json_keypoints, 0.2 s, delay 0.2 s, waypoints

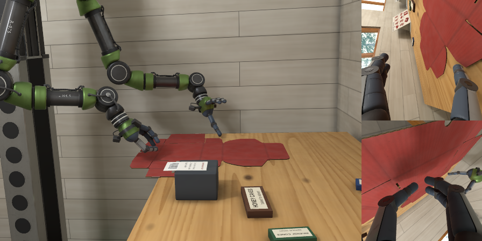R 394 -81 831, 61 51 -61, -15 83 54, 13, tips 0 -16 145, 12 14 146, -12 14 146. L 624 186 875, 52 -81 -28, -9 27 -96, 126, tips 0 76 146, 12 -74 147, -12 -74 147. Base. Camera 673 -1434 1187, -13 97 -19, 99 12 -4
{"right": {"points": [321.6, -141.7, 904.9, 396.9, -94.5, 822.7, 391.8, -67.2, 840.3], "thumb": [0.0, -15.9, 145.4], "index": [11.5, 14.1, 146.5], "middle": [-11.5, 14.1, 146.5]}, "left": {"points": [560.8, 282.4, 908.2, 616.9, 205.4, 804.9, 630.4, 166.0, 944.9], "thumb": [0.0, 75.5, 145.7], "index": [11.5, -74.0, 146.6], "middle": [-11.5, -74.0, 146.6]}, "base": [0.0, 0.0, 0.000]}

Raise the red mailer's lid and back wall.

{"right": {"points": [275.7, -123.4, 886.5, 354.2, -69.4, 811.7, 346.0, -42.7, 829.8], "thumb": [0.0, -16.5, 145.3], "index": [11.5, 14.5, 145.8], "middle": [-11.5, 14.5, 145.8]}, "left": {"points": [564.3, 296.2, 881.8, 635.4, 199.8, 808.5, 623.2, 190.9, 953.8], "thumb": [0.0, 74.6, 145.7], "index": [11.5, -74.1, 146.5], "middle": [-11.5, -74.1, 146.5]}, "base": [0.2, -0.1, 0.000]}
